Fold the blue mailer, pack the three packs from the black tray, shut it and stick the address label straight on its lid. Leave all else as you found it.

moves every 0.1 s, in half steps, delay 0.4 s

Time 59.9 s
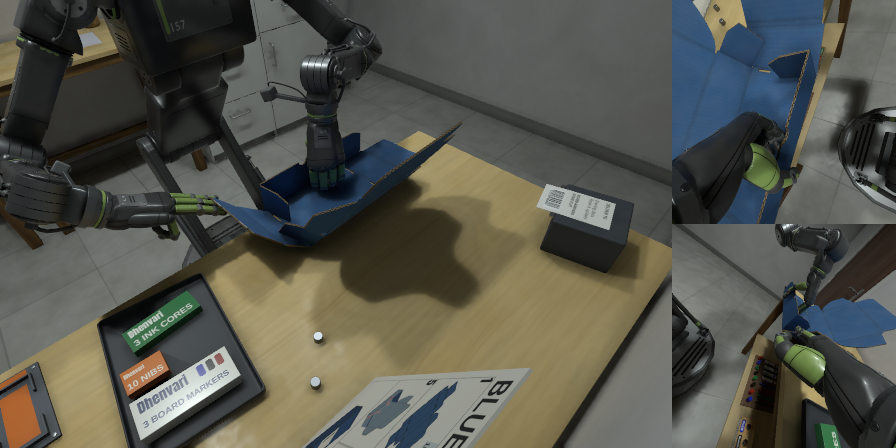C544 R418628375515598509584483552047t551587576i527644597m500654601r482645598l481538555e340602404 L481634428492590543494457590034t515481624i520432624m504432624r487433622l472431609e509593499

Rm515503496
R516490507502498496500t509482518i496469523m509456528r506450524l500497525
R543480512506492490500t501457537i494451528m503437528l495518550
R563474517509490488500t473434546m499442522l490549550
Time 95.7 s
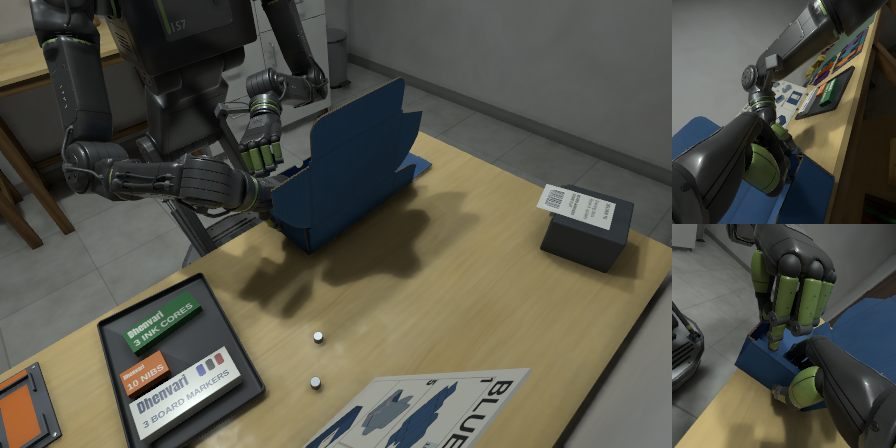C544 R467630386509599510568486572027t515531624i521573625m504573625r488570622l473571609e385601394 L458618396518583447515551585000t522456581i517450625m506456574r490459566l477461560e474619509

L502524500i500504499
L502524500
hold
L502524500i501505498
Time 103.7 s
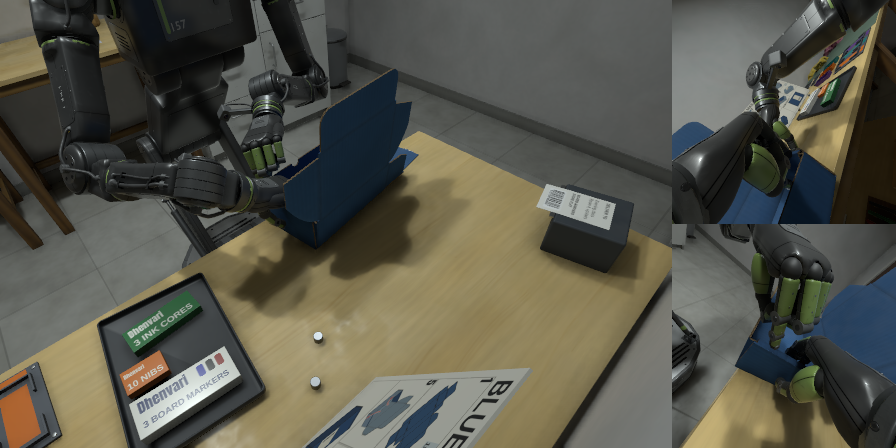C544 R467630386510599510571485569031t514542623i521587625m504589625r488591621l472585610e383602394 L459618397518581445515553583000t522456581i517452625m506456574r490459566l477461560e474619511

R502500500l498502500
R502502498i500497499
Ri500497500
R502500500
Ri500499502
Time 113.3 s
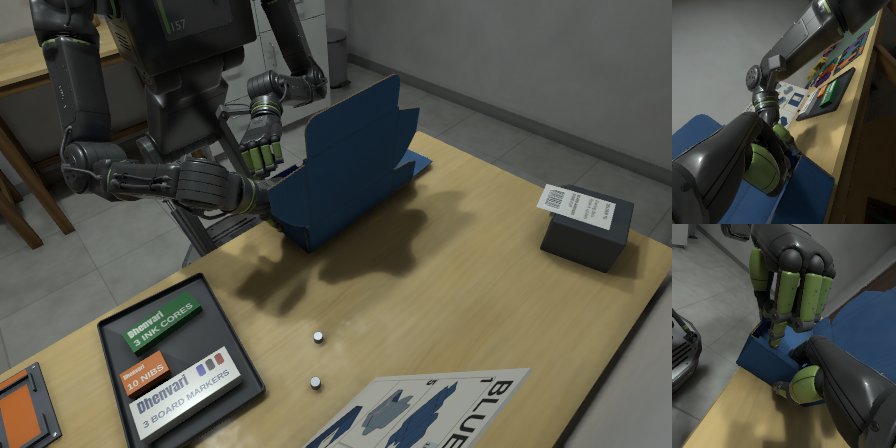C544 R467631386509599509571487569007t515536625i521558626m503558626r487558622l472558610e384601394 L458618397518581445515553583000t522456581i517452625m506456574r490459566l477461560e474619511

R504500502496502504500 L500512504i503513494
R504498502496502504500 L500506506i503513494
R504498502494502504500 L500498506i503512494
R504498504494502504500 L500492506i502510495
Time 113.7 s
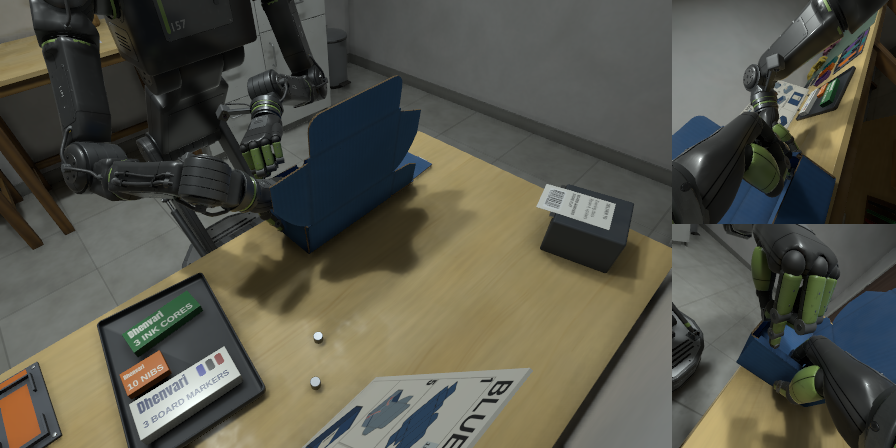C544 R467631386507599508571490570004t515538625i519557625m504557625r488557622l472557609e384601394 L459618397518582446515552584000t521457581i518455623m506456574r490459566l477461560e474619510

L500492506
R502498502498502502500 Li501505497
Li500499501
Li499494503
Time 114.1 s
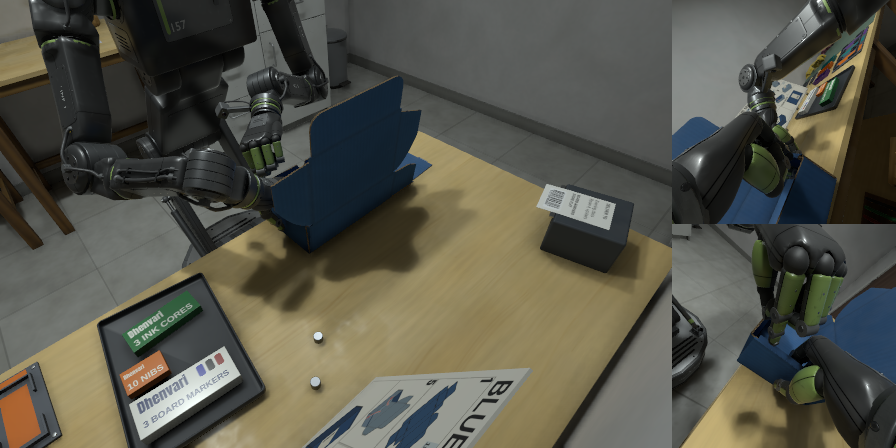C544 R467631386503600503571495570003t516539624i519557625m505557625r488556621l473556609e385601394 L459617397518583448515550585000t521457581i519462620m506456574r490459566l477461560e474619509

Li499493503
Li498494502
Li499495502
R498498502 Li499495502
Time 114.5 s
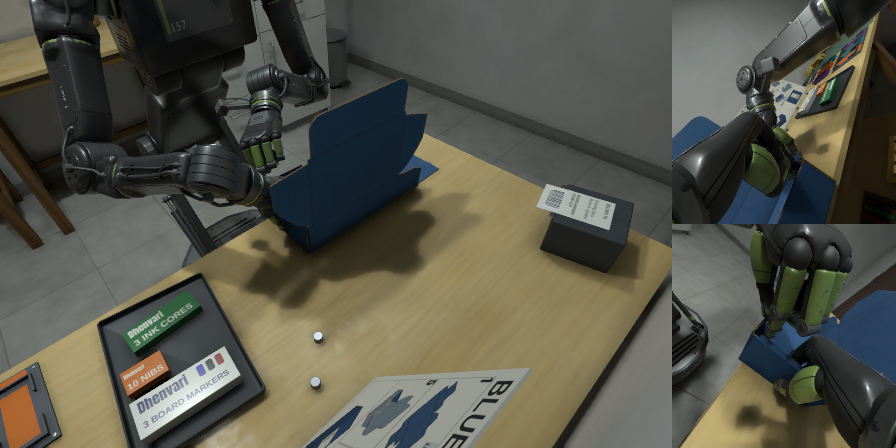C544 R467631386503600502572496569003t516539624i519557625m505556625r488556621l473555609e385601394 L459617397518584448514550585000t521457581i519462621m506456574r490459566l477461560e474619509

Li500498501
Li500499500
hold
hold
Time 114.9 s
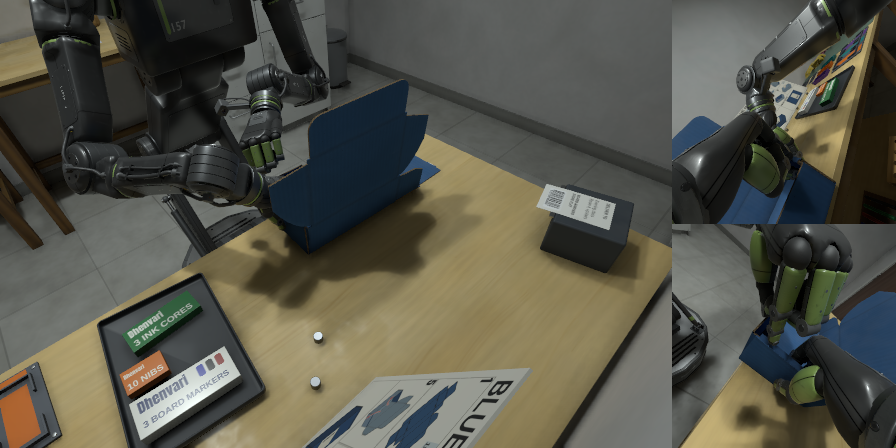C544 R467631386503600503572496569003t516539624i519557625m505556625r488555621l473555609e385601394 L459617397518584448515550585000t521457581i517453624m506456574r490459566l477461560e474619509

R500498504500502500500t504539477i500476489 L504500506
L507502510
L506508508
Ri497478490r500496499 L502512504
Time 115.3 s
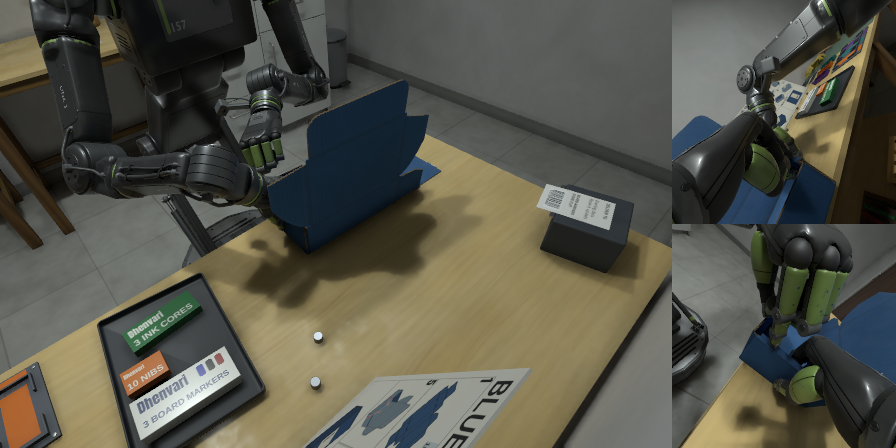C544 R467631386503600503572496569003t516539624i519557625m505556625r488555621l473555609e385601394 L459617397518584448515550585000t522456581i518453624m506456574r490459566l477461560e474619509

L502514502i499497501
R500500502 L502518502
L504524500i499497501
R500502502 L504528500
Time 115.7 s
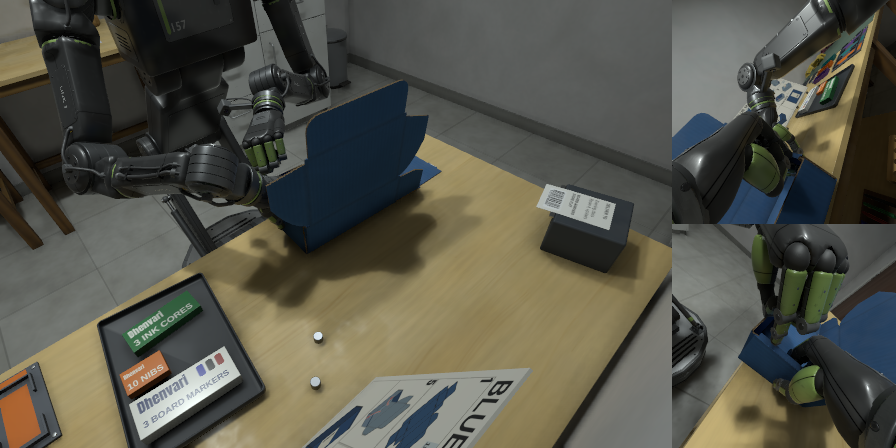C544 R467631386503600503573496569003t517539624i523557626m505556625r488555621l473555608e385601394 L460618398518583448515550585000t522456581i517452624m506456574r490459566l477461560e475619511

L504534500
L506540498
Li500503499
Li501508498
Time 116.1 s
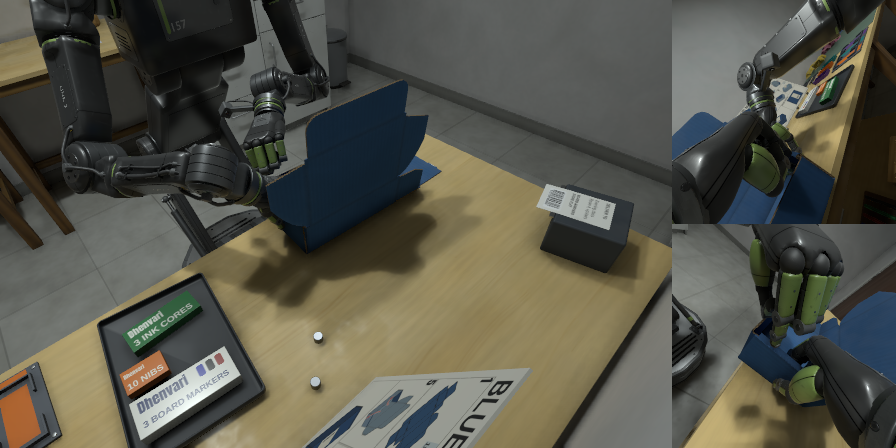C544 R467631386503600502573496568003t517539624i523557626m505556625r488555621l473555608e385601394 L460618399517582446515552584000t522456581i517450625m506456574r490459566l477461560e475619512

Li502514497
Rm499487494r501495498 Li502515496
L510512503i502516496
L504490506
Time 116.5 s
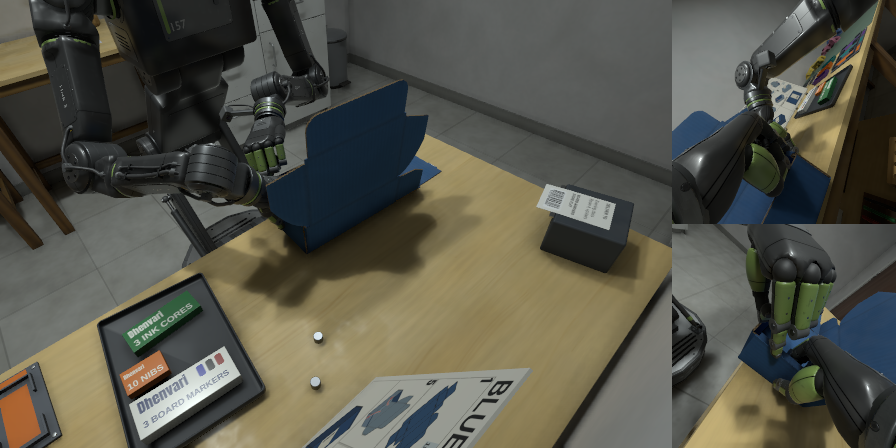C544 R467631386503600503573496569003t517539624i523557626m505556625r487555621l473555608e385601394 L459621398517583446515552584000t521456580i515439628m506456574r490459566l477461560e474619513

R498500500t501538478m501489494 L499464512502500500500i502514496
R498498498 L503446520500502500500i503516495
R498496500 L516444535504506500500i503514494
R498496504500496500500 L543454558512510501500i500501500
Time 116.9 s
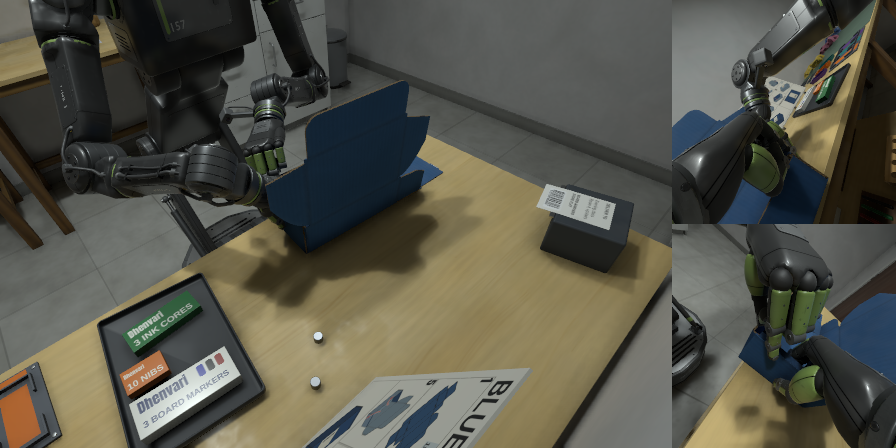C544 R467631387503600503572495569002t518540624i523558626m503556625r488554621l473555608e385601394 L459621398517584448515550585000t521456580i516445627m506456574r490459566l477461560e474619512

R498496504500494500500 L572462580518514503500i499497501e610452544
R500496504500494500500 L590472589522516503500
R502498504498494500500 L598478585522518501500i498495502
R500498502498494500500 L604484575522518501500
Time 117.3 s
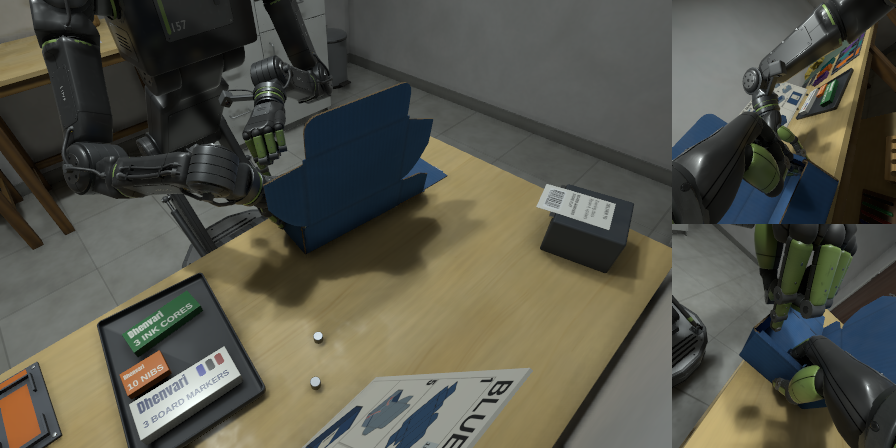C544 R467631386503600503572496569002t518539624i523558626m504556625r488554621l473555608e385601394 L464611406515586451518547587000t521457581i520461621m506456574r490459566l477461560e483616513

R498498502500494500500t499538478i496477489m501489495 L613490566520516501500i499497501
R498498502500494500500 L621496556520514503500
R498498502500492500500 L628498553520514503500e542432548
R498496502500492500500 L626500548518514501500
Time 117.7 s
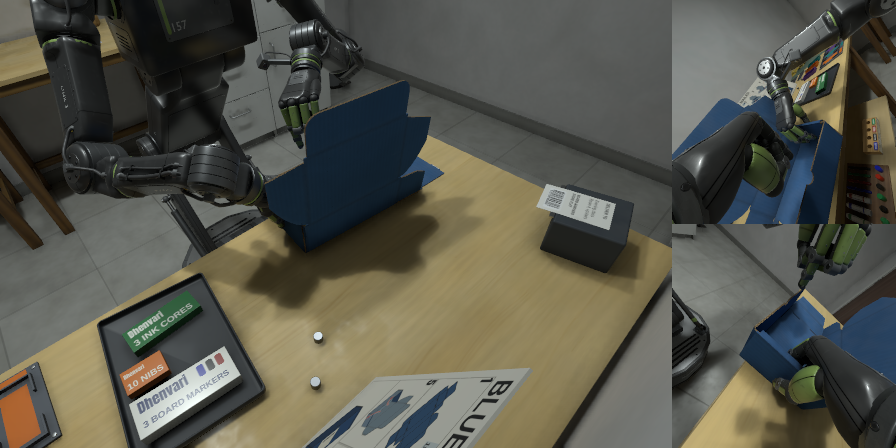C544 R467631387503600503569496572002t518539624i523558626m504556625r488554621l473555608e386600393 L484606424508593463529533590000t521456581i517453624m506456574r490459566l477461560e507601528

R498496502500494500500t498538478i497476488 L624504546518514501500
R498498502500494500500 L626510544518514501500
L622516538518514501500
R498498500498496500500 L613526530516512501500
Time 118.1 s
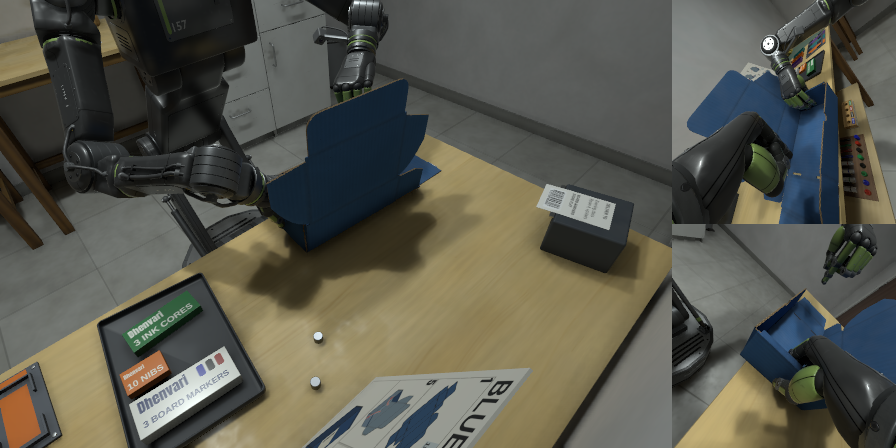C544 R467631387503600503565496576002t518539624i522558626m504555625r488553621l473555608e387599393 L511607436504597476538521590000t521457581i518454624m506456574r490459566l477461560e517586539

L599536521514510501500
L593548513512510499500
L588556506512510499500
L576556504512508499500
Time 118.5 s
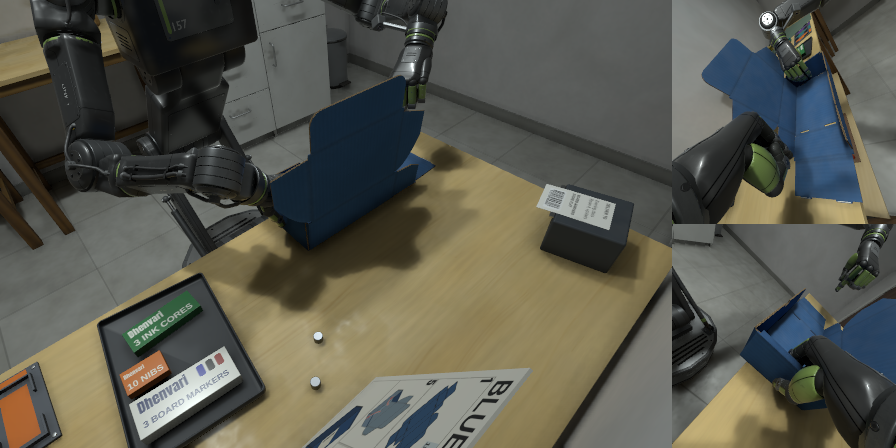C544 R467631387502600504563496577002t518539624i522558626m504555625r488553621l473555608e387599393 L535610444501599487546511588000t521457581i518454624m506456574r490459566l477461560e521580536

L570552502510506499500
L552538503508504498500
Rt497538478m501489494r500497499 L524518501
hold
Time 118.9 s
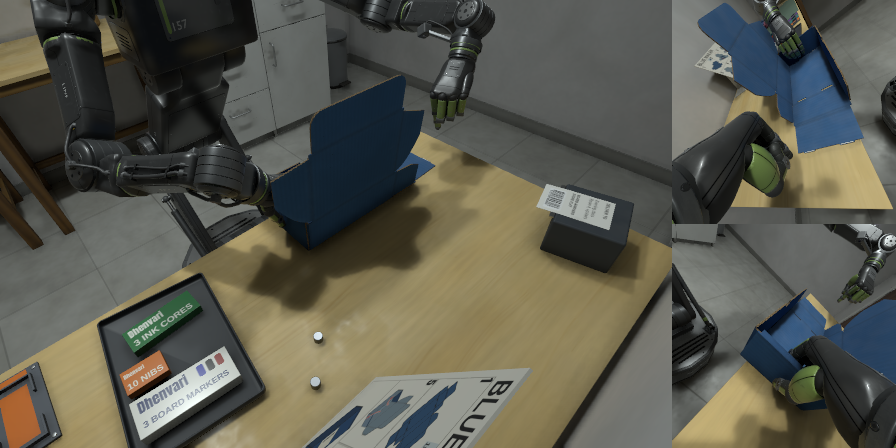C544 R467631387502600503562496578002t518539624i522558626m504555625r488553621l473555608e387599393 L555621447499600496553504585000t521457581i518454624m506456574r490459566l477461560e523578521

hold
L496498502500500498500
L498498502
hold
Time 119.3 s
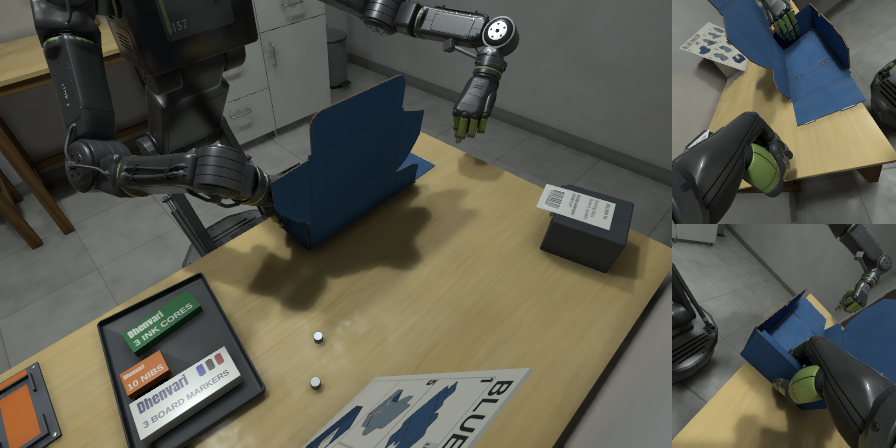C544 R467631387502600503562496578002t517539624i522558626m504555625r488553621l473555608e387599393 L564628447499600500555501584000t521457581i518454624m506456574r490459566l477461560e524575512

hold
R498496500
Rt496538479
hold
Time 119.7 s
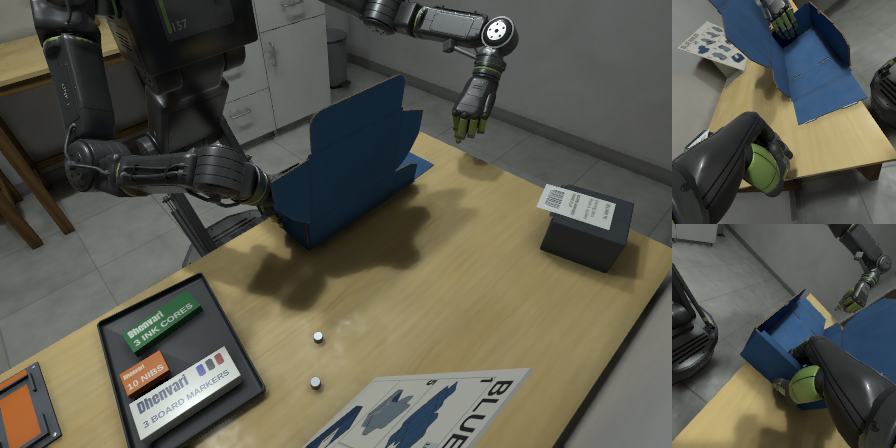C544 R467631387502600503562496578002t517539624i522558626m504555625r488553621l473555608e387599393 L564628448500600500555500584000t521457581i518454624m506456574r490459566l477461560e524575512

R496498500
hold
hold
Lt499499506i499491503m500500503r500501501
Lt498505525i498476505m499496520r500502512l501501504
